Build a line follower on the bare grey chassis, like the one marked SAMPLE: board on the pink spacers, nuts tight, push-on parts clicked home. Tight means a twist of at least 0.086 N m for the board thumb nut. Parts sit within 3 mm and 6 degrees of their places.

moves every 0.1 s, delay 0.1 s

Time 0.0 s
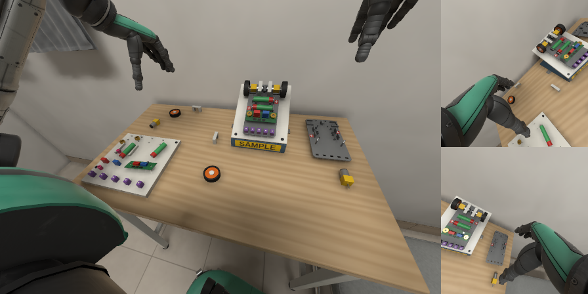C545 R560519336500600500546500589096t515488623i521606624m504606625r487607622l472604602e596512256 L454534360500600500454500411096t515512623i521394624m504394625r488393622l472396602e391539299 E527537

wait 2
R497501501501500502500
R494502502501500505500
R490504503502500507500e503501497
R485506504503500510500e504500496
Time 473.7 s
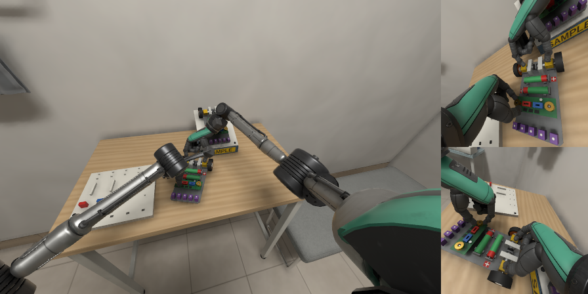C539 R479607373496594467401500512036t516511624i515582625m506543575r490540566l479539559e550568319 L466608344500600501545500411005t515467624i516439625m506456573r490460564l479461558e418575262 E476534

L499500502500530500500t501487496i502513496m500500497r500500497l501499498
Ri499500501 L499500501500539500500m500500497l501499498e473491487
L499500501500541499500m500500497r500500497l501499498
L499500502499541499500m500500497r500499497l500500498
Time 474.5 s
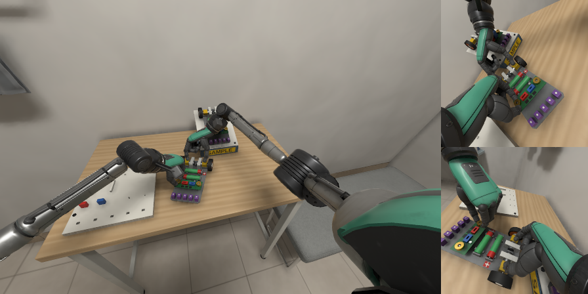C539 R479607373495594467401499512036t516511624i515582626m506543575r490540566l479539559e550568319 L466608345500600500460500409004t515466624i516439625m506456566r490459558l479460553e404569256 E476534

L500500502500513499500t500501500i499500500m500500502r500500501l500500501
Rt496502501 Li499499500
Lt499501500i499498500
L499501501t499502500i500498500
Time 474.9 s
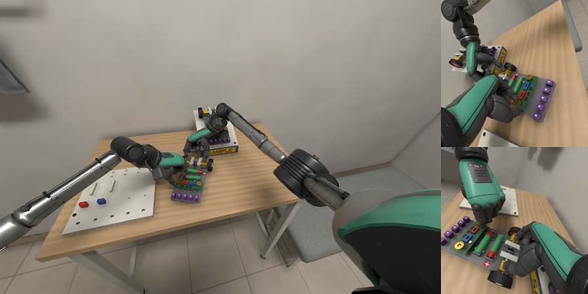C539 R479607373496594467401500512036t516512624i515582625m506543575r490540566l479539559e550568319 L466608345500600500432500427007t515469624i515438626m506456566r490459558l478460553e405567258 E476534

hold
Rt495501500 Lt500502500
L501500501500495500500i500499500m500500502r500500502l501501502
L501501500500476500500t500501500m500499503r500500504l501502503e503513493
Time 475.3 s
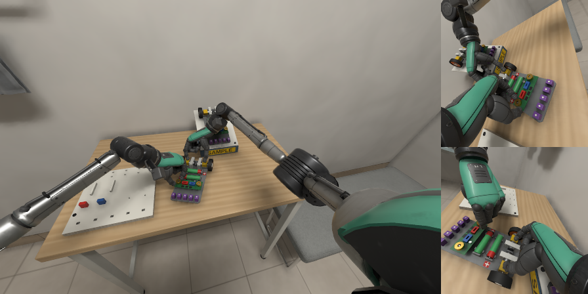C539 R479607373496594467401500512036t516512625i515583625m506543575r490540566l479539559e550568320 L466608345500600500433500426010t515471624i515436626m506455567r490459559l478460554e404567257 E476534

L500501499499457500500t500501500i500499500m500499504l501502503
Rt495501499 L500501500500446500500m500500502r500500503l500501502
L501499501501443501500t500497500i500504500m500502505r500501504l500499503
L502499501501443501500t500497500i500504499
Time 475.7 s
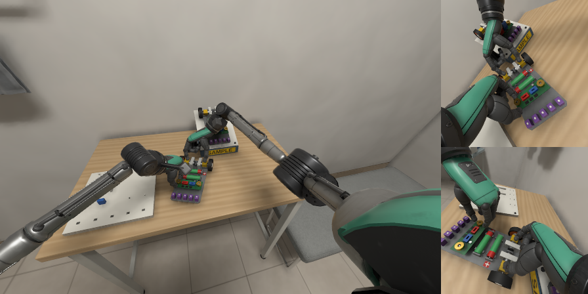C539 R479607373496594467401500512037t516512625i515583625m506543575r490540566l479539559e550568320 L466608344501600500488500401011t515471624i515435626m506455571r490459563l479462557e407572255 E476534

Rt496501500 L501499501500448501500t501493499i501508498m500501501r500500501l500499501
L500500501500468501500t500497500i500501500m500500501r500500501l500500501
Rt495500500 Lt500497499i500505499m500499500r499500500
Rt495500500i500499500 Lt501492498i501511497m500500498r500500498l500500498
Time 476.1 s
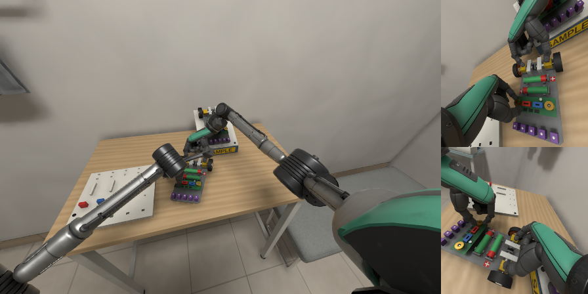C539 R479607373495594467401500512036t516512624i515583625m506543575r490540566l479539559e550568319 L466608344501600501545501411005t515467624i516438626m506457574r490460566l478461559e418577260 E476534

L500501501499504501500t501488496i502515495m500500497r500500497l501500497
Rt495500500 L500501501499519501500m500500497r500500497
L500501501500533500500t501488496i502514495m500500497r500500497l501499498
L499501501500540499500m500500497r500500497l501499498e472491487
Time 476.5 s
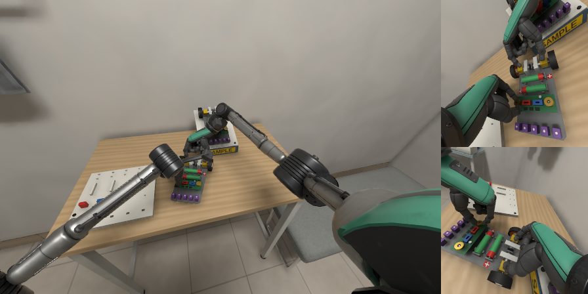C539 R479607373495594467401500512037t516511624i515582625m506543575r490540566l479539559e550568319 L466608344499600500528500404003t515466624i516440625m506456571r490460563l479461557e417576260 E476534

Ri501500501 L499500501500541499500m500500497l500500498
L499500501500541499500m500500497r500500497l500500498
L500501501500542499500
L500501502500542499500m500500497r500499497l500499498
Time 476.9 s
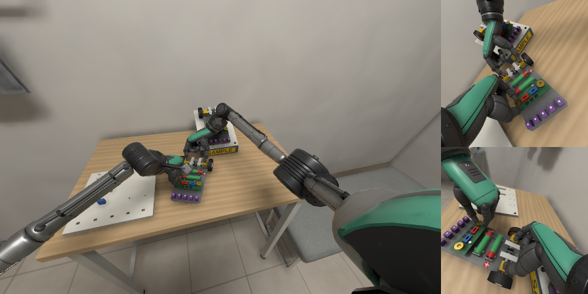C539 R479607373495594467401499512037t516511624i515582626m506543575r490540566l479539559e550568319 L466608344500600500477500403003t516466624i516440625m507456567r490460560l479460554e407573255 E476534

L499500502500538499500t500492498i501510497m500500498r500500499
L499500501500523499500t500497499i500503499m500500501r500500501l500500501
Ri499500499 L500501501500509499500t500501500i500499500
L500501501t500501500i500499500
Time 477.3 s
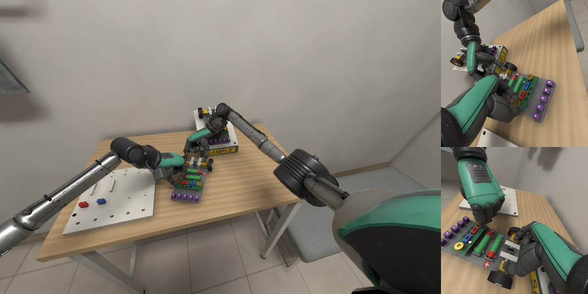C539 R479607373495594467401499512037t516511624i516582626m506543575r490540566l479539559e550568319 L466608345500600501433501426004t516467624i515439625m507456566r490460559l478460553e405569257 E476534

Rt495501500 Lt500502500i500498500
L500501501499500500500t500502500i500498500
hold
hold
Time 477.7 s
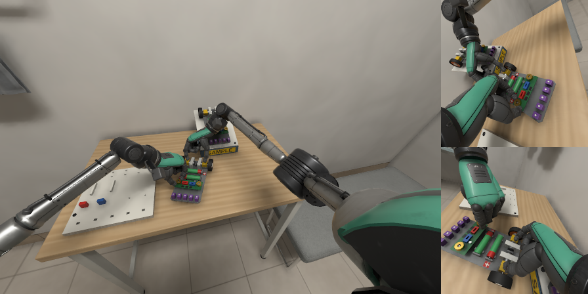C539 R479607373496594467401500512037t516511624i515582625m506543575r490540566l479539559e550568319 L466608345500600500432500427008t516469624i515436625m507456567r490460559l478460554e405569257 E476534

L500500501500479500500t500501500i500499500m500500502r500500502l500500502
L500500500500458501500t500499500i500502500m499500507r500500507l501501506
Ri500501500 L501500500500448501500l501501505
L501499501501447501500t500494499i501507498m500500503r500500503l501501502
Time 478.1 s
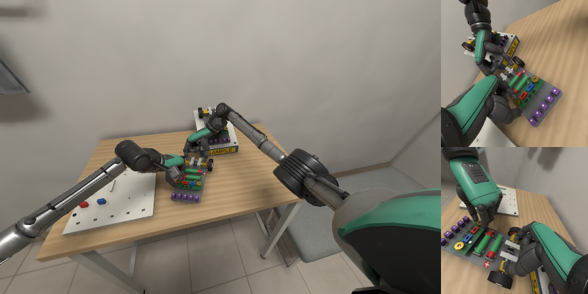C539 R479607373496594467401500512037t516511624i515582625m506543575r490540566l479539559e550568320 L466608344500600500464500407008t516469624i515436626m506457571r490460564l479461558e405570256 E476534

L500500501501464500500t500490497i501511496m500500497r500500497l500500498
L500500502501485500500t501488497i502513496r500500497
Lm500500497r500500497l501500497
L499500501500502501500m500500497r500500497l501499498
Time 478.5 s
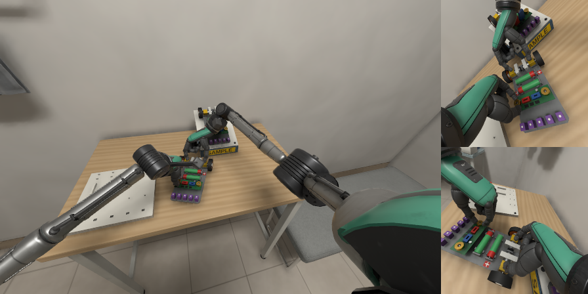C539 R479607373496594467401500512037t516512624i515583625m506543575r490540566l479539559e550568319 L466608344500600501505501400003t515466623i516439625m506456570r490460563l479461557e410574257 E476534

L499500501500513501500t501488496i501512496m500500497l501499498
L499500501499527500500m500500497r500500497l500500498
L499500501499534499500t501488496m500500497r500500497l500500498
Ri500499500 L499500502500536499500
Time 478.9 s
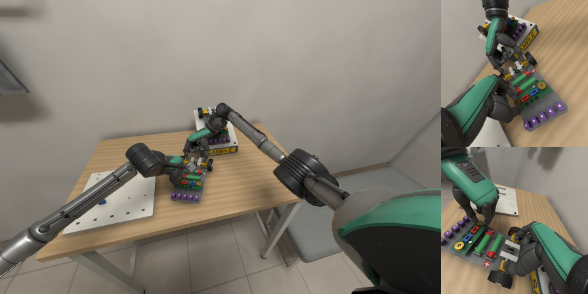C539 R479607373496594467401500512037t516512624i515583625m506543575r490540566l479539559e550568319 L466608344499600500486500401003t516466623i516439625m506456567r491460560l479460555e408573256 E476534

L499500502500536499500i502513496m500500497r499499498l500499498
Ri500499501 L499500502500535499500t500491497i502510497
L499500502500523499500t500496499i501504499m500499500r500499500l501500500
L500500501500510499500t499500500i500499500m500500502r501501501l500501501
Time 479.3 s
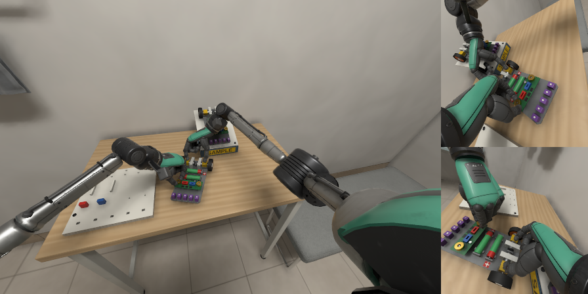C539 R479607373496594467401500512037t516511624i515582626m506543575r490540566l479539559e550568319 L466608345500600500436500424003t517466624i516439625m506456564r490459557l479459552e405569256 E476534

L500500501500503500500t499501500
Lt499502500i499498500
Li500499500
Rt496501500
Ri500500499 L500501501500498500500
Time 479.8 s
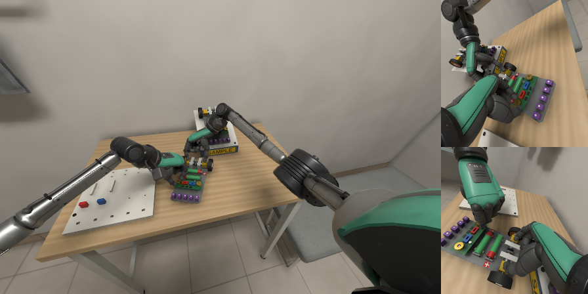C539 R479607373495594467401499512037t516511624i515582626m506543575r490540566l479539559e550568319 L466608345500600500432500427007t516468624i515436625m506456566r491460559l478460553e405569257 E476534

L500501501500481500500t500501500m500500501r499500501l501500501
L500501500500461500500m500500502l501500502
L500501500500449500500t500502500i500499500r499500503l500500503
L500500501500445500500t499500501i500501500m500500508r500499507l500501506e516511506
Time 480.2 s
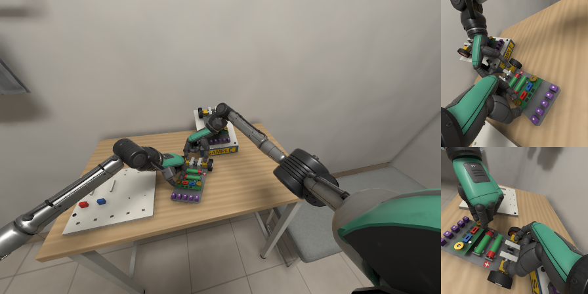C539 R479607373496594467401500512037t516511624i515582625m506543575r490540566l479539559e550568319 L466608345500600500446500416008t516469624i516436625m506456566r491460559l479460554e405570255 E476534

L501500501500443501500t499500501
L501499501501444501500t500495499i500506499m500500504r500499503l500500502
L501499501501461501500t500499500i500501500m500500502r500500501l500500501
Ri500501501 L501500501500483501500t500498500i500501500
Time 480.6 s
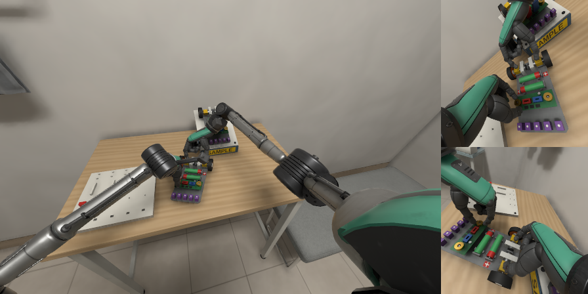C539 R479607373496594467401500512036t516511624i515582625m506543575r490540566l479539559e550568319 L466608344501600501532500405007t515469624i516437625m507456574r490460566l479461560e415575260 E476534

Lt501494499i501506499m500500499r500500499l500500499
L499501501500501501500t501488496i501511496m500500497r500500497l501500497
Rt495500500 L499501501500514501500t501486495i502513495
Ri500501500 L499501501499530500500m500500497r500500497l501499497e476493490
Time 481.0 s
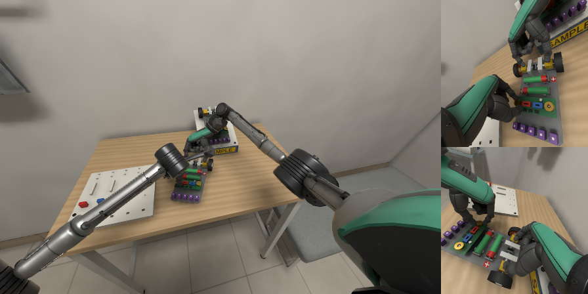C539 R479607373495594467401499512036t516512624i515582626m506543575r490540566l479539559e550568319 L466607344500600501545501411004t515467624i516439625m507456573r490460565l479461558e418576261 E476534

L499500501499539500500t501487496i502513496m500500497r500500497
L499500501500541499500m500500497l500500498
L499500502500542499500m500500497r500500497l500500498
L499500502500542499500
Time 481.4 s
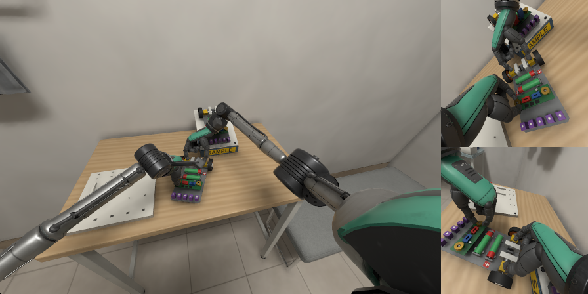C539 R479607373495594467401499512036t516511624i515582626m506543575r490540566l479539559e551568319 L466608344499600500497500400003t517465624i515439625m507456569r490460561l479460555e409573257 E476534

L500500502500542499500t498488496m500500497r500500497l500499498
Ri500502499 L500500502500540499500t498490497i502511497
L500500502500528499500t499496499i501505499m500500499r500500499
L500500501500513499500t500501500i500499500m500500502r500500502l500501501
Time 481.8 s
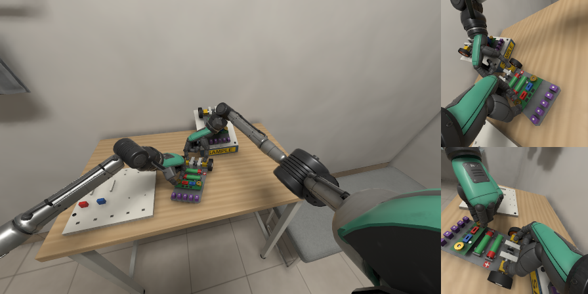C539 R479607373495594467401499512037t516511624i515582626m506543575r490540566l479539559e551568319 L466608344499600500441500419003t518465624i515439625m507456566r491460558l479460553e405568256 E476534

Ri500499500 L500501501500504499500t499501500r500500502
Lt499501500i500498500
Lt499502500i500498500
hold
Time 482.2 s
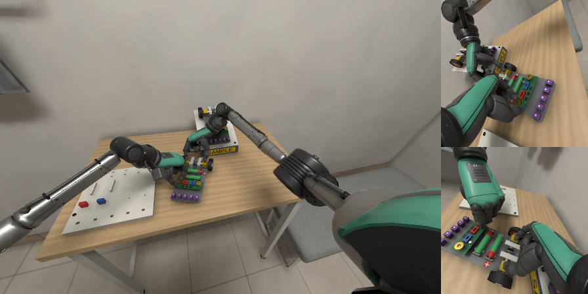C539 R479607373496594467401500512037t516511624i515583625m506543575r490540566l479539559e550568319 L466608345500600501432501427006t518467624i515437625m507456568r491460560l479461554e405568257 E476534

L500500501499498500500
L500500501499483500500t499502500m500500502r500500502l501500502
Ri500500501 L500501500500463500500t498502500l500500503
L500501500500450501500t498502500i500499500m499499503l500500503
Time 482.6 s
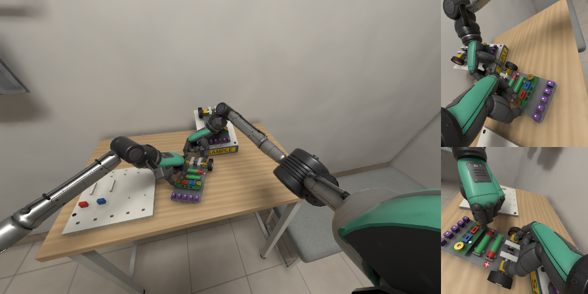C539 R479607373496594467401500512037t516511624i515582625m506543575r490540566l479539559e550568319 L466607345500600500439500421008t517469624i515436625m507456568r491460560l479461554e405568257 E476534

L501500500500445501500t498500500i499500500m499500505r499500505l500500504
L502499501500443501500t499496500i500504500e526510514
L502500501501443501500
L501500502501459501500t500498500i500503500
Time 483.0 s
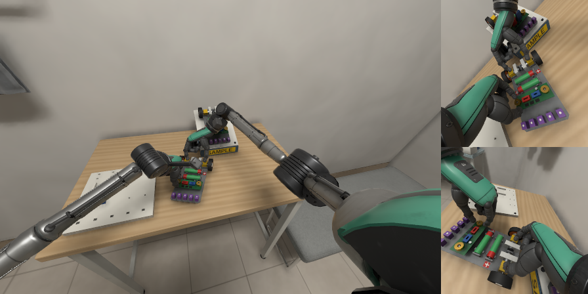C539 R479607373495594467401499512037t516511624i515582626m506543575r490540566l479539559e551568319 L466608344500600500501500400010t515471624i515435625m506456573r490460564l479461558e410573258 E476534

L501500501500482501500t500496499i500505499r500500499
Ri499500499 Lt501491498i502510497m500500497r500500497l500500498
L499501500500501501500t501487496i502514495l501500497
L499501501500513500500m500500497r500500497
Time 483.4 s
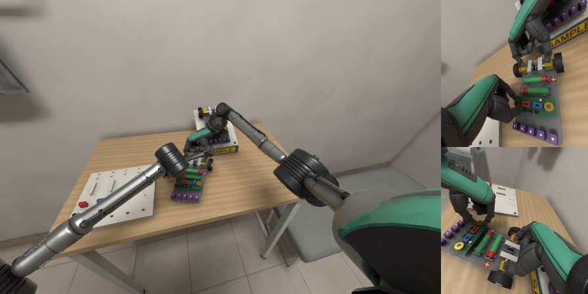C539 R479607373495594467401499512037t516511624i515582626m506543575r490540566l479539559e550568319 L466607344500600501546501411005t515467624i515438625m506456574r490460565l479461559e418575262 E476534

L499501501499528500500t502487496i502514496m500500497r500500497l501499497
L499500501499538500500i502513496m500500497e473491487
Ri501500500 L499501501500542500500t500487496m500500497r500500497l500500498
L500501501500542499500m500500497r500499497l500500498
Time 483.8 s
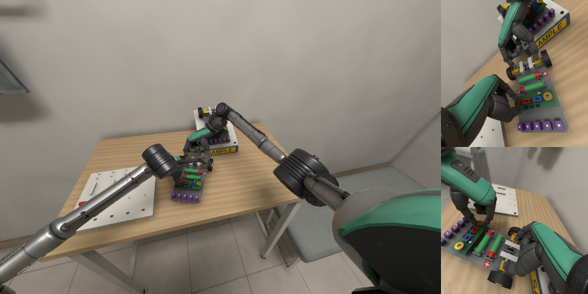C539 R479607373496594467401500512037t516511624i514582625m506543575r490540566l479539559e550568319 L466607344499600500514500401003t518466624i515439625m506456570r490460561l479460555e411573259 E476534

L500501501500542499500
L500501502499542499500t496488496m500500497r500499497l500499498
L500501502499541499500t496489497i502513496
Rt495501501 L500500501500530498500t498495499i501506499m500500499r500500499
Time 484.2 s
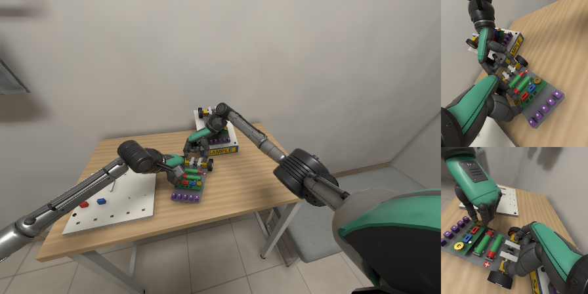C539 R479607373496594467401500512037t516511624i515582625m506543575r490540566l479539559e550568319 L466608344499600500455499411003t519465624i515439625m506456566r490459558l478460553e405569256 E476534

L500501501500515499500t499500500i500499500m500500502r500500501l500501501
L500501501t499501500m500500502
Rt495501500 Lt499502500i500499500
L500501502500500499500t499503500i500499500r500500501
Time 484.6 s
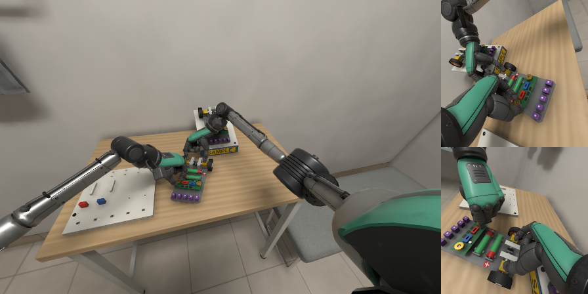C539 R479607373496594467401500512036t516512625i515582625m506543575r490540566l479539559e550568320 L466608344500600500432500426005t520466624i515437626m506456567r490459558l478460553e404567258 E476534

Rt495500499 Lt499503500i500498500
Li500498499
L500500501m500500501r500500501l501500501
L500500501500496500500t498501500m500500502r500500502l501500502
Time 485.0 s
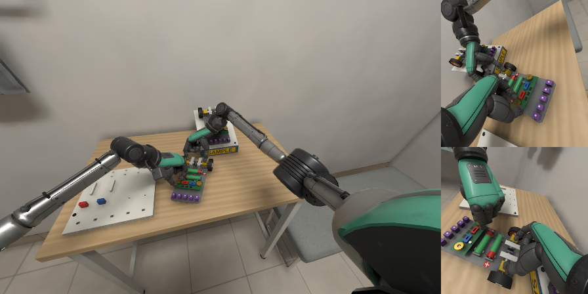C539 R479607373496594467401500512037t516511625i515582625m506543575r490540566l479539559e550568320 L466608345500600500432500426009t519470624i515435626m506456567r490459559l478460553e405567257 E476534

L500500500500479501500t497502500m500500502r500502503
Ri500500501 L500501500500460501500t496498500i499501500m500501506r500500506l500500505
Rt495500500 L500500500500449500500t498496500i500503500
L501500501501448500500t499496500
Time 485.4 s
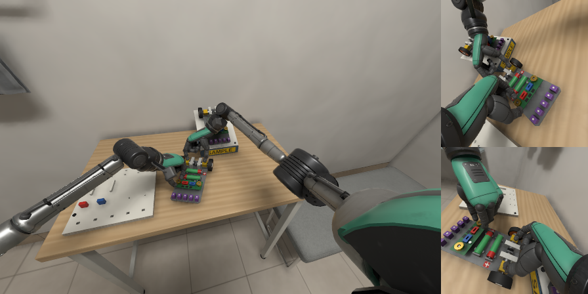C539 R479607373496594467401500512037t516511624i515582625m506543575r490540566l479539559e550568319 L466608344500600500448500414011t517471624i515434625m506456569r490461562l479461555e404568256 E476534

L501500501501464501500i501504500
Lt499500500i500499500
Ri500500499 Lt501495499i501504499m500500499r500500499
L500500501500502500500t502490497i501509497m500500497r500500497l501500497
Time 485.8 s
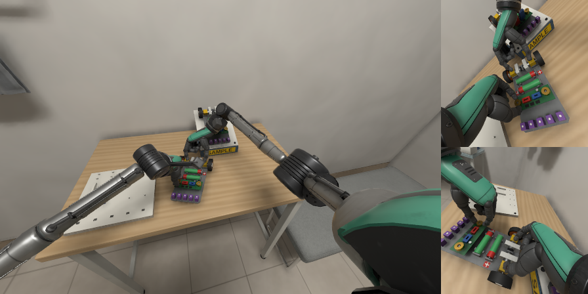C539 R479607373495594467401499512037t516511624i515582626m506543575r490540566l479539559e550568319 L466607344500600501505501400006t515468624i516437625m506457574r490460566l478460559e409572258 E476534

Ri499500499 L500500502500514500500t501494498i500505498
L500500502499527500500i500505499m500500497r500500497e486490496
Rt496500500 L499500502499534500500t501494498i501505499m500500497r500500497l500500498
L499500502500536499500t500492498i501507499m500500497l500500498
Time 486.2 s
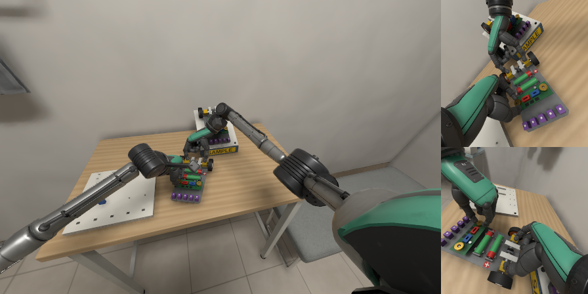C539 R479607373496594467401500512037t516511624i515582625m506543575r490540566l479539559e550568319 L466608344500600501492501400004t515466624i515438625m507457571r490460563l479460557e407570257 E476534

L500500502500536499500t499491498i501508498m500500497r500500497l500500498
Ri501500501 L500500502500534499500t498492498i501507498
L500500502500523499500t499497499i501503499m500500501r500499500
L500500501500511499500t498501500i500499500r500500502l500500501
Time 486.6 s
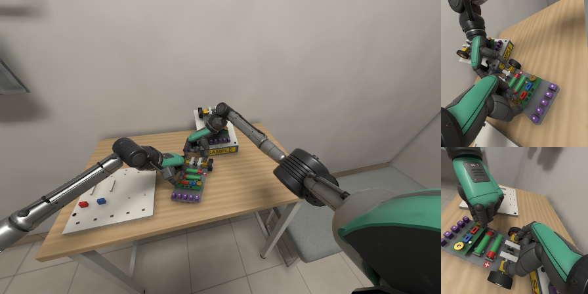C539 R479607373496594467401500512037t516511624i515582625m506543575r490540566l479539559e550568320 L466608344500600500440500420003t519465624i515438625m507457567r490460560l479460554e404567257 E476534

L500501501500503500500t498501500
Lt498502500i500498500
Rt496500500
hold
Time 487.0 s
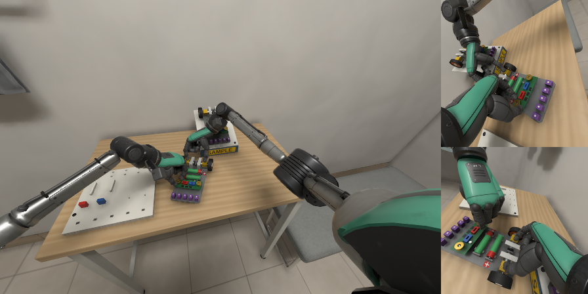C539 R479607373495594467401500512037t516511624i515582626m506543575r490540566l479539559e550568319 L466607344500600500432500427006t518467624i515437625m507457569r490460561l479460555e404566257 E476534

L500500501500498500500t499500499
L500500501500483500500i500501500
Ri499500500 L499501501499465500500
L500501500500455500500
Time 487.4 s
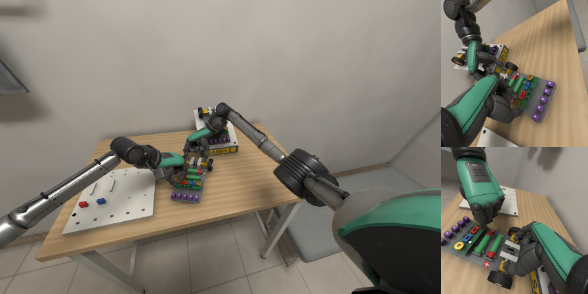C539 R479607373495594467401500512037t516511624i515582626m506543575r490540566l479539559e550568319 L466607344500600501435500424008t517469624i516436625m507457569r490460561l478460555e404567257 E476534

Rt496501500 L501500501500452500500t499501501m500500505r500500505l500501504
L501500501500451501500t499498501i500504500
Ri500501499 L501500501500453501500t499500501i499499500e525508514
L501500501501469501500t500496499i500504499r499500500
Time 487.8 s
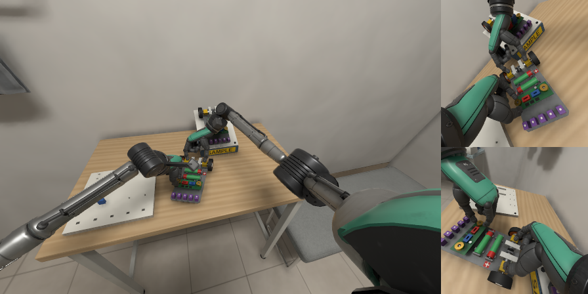C539 R479607373495594467401499512037t516511624i515582626m506543575r490540566l479539559e550568320 L466607344501600500493500400008t516469624i516436625m507457572r490460564l478461557e408571258 E476534

L500500501t501490496i502511496m500500497r500500497l501499498
Lt501481493i503520493
Ri500500501 L499500501499502500500m500500497r500500497l501499497
L500500501499513500500m500500497r500500497l501500498
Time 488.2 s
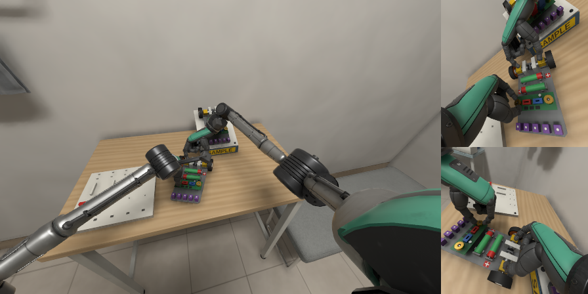C539 R479607373496594467401500512037t516511624i515583625m506543575r490540566l479539559e550568319 L466608344500600501529501404003t516466623i516439625m507457572r490460564l479461557e413572260 E476534

Ri500499501 L500500501500526500500t501483494m500500497r500500497l500500498
L500500501500534500500m500500497r500500497l500500498
L499501502500536500500m500500497r500500497l500500498
Rt495501500 L499501502500535499500t499485495i503517494m500500497l500499498
